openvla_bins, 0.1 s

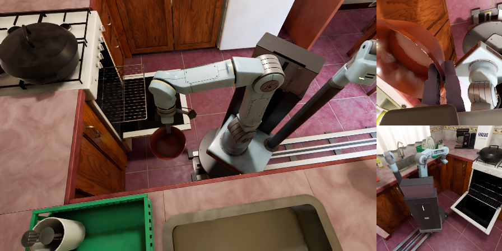R -76 16 766, 1 73 68, -9 -68 73, 7. Camera 1626, 2 -46 -89

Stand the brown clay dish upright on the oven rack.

115 122 141 128 135 141 0
